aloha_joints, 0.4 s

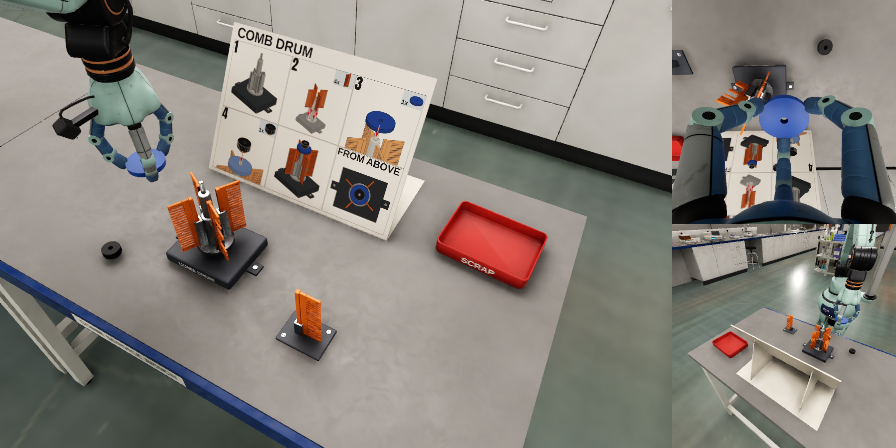R joints -28 22 93 -4 58 -37, 453 234 220, 1 0 -100, 39 92 0, 51, tips 0 -33 146, 29 17 146, -30 17 146. Torso joints 284. Base. Camera 163 -342 704, 55 41 -73, 60 -80 1
[-0.481, 0.390, 1.615, -0.077, 1.018, -0.654, 0.36, 0.000, -0.033, 0.146, 0.029, 0.017, 0.146, -0.030, 0.017, 0.146, 0.284, 0.000, 0.000, 0.000]

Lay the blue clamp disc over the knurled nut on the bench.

[-0.665, 0.393, 1.678, -0.102, 0.971, -0.760, 0.25, 0.000, -0.025, 0.144, 0.017, 0.010, 0.142, -0.018, 0.010, 0.143, 0.284, 0.000, 0.000, 0.000]
